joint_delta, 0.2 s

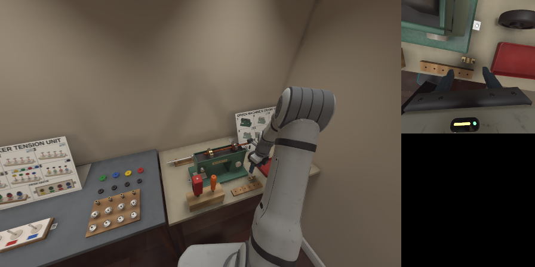R joints 23 33 112 0 35 -55, 519 -190 105, 1 0 -100, 54 -84 0, 66. Torso joints 482. Base. Camera 10 147 767, 79 -3 -62, -4 -100 0

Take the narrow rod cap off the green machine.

R490437484494578357500 B500500500
